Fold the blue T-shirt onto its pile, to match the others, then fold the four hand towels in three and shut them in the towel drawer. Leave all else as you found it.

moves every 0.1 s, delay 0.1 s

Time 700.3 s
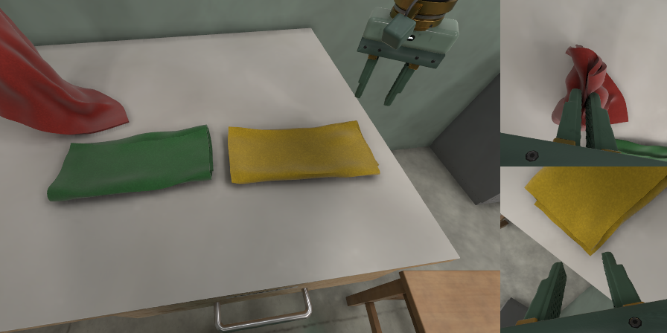C555 R552566338500600500410500544040e603518287 L383526356494592538599500515007e380522280 E500554

hold
hold
hold
B500505501
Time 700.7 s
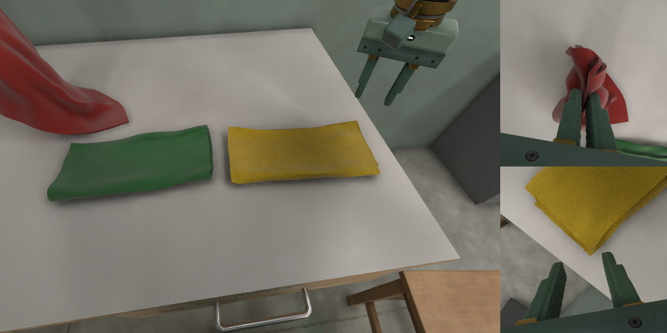C555 R552566338500600500410500544040e603519287 L383526356494592538599500515007e380523280 E500554

B499514502
B498524503
B497534505
B496542506
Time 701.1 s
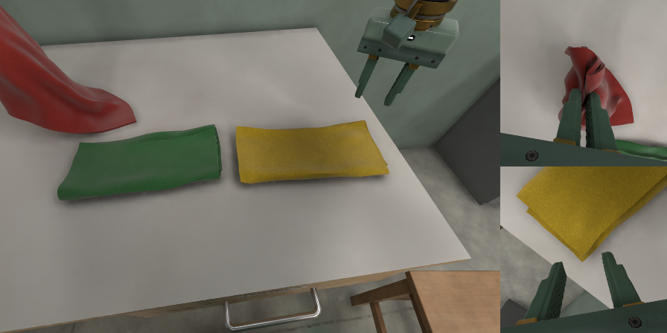C555 R552566338500600500410500544040e602519287 L383526356494592538599501515007e380522280 E500554

B496549507
B496554508
B495558509
B495560509
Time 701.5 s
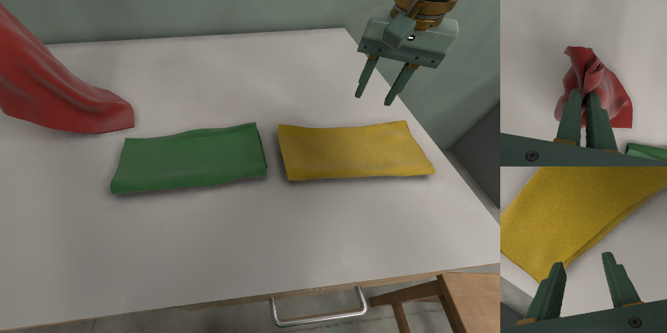C555 R552566338500600500410500544040e603519287 L383526356494592538599500515007e380523280 E500554

B495561509
B495559509
B495555509
B496549508
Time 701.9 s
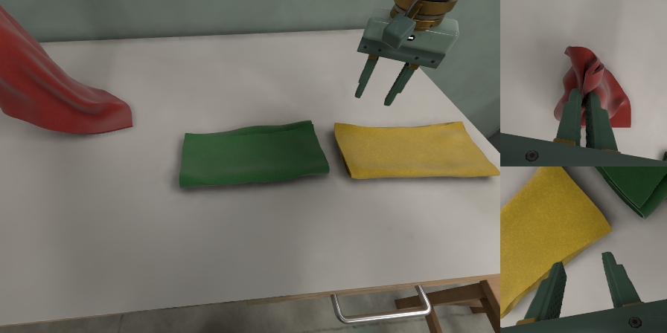C555 R552566338500600500410500544040e603519287 L383527356494592538599500515007e380523280 E500554

B496542506
B497535505
B498526504
B499515503
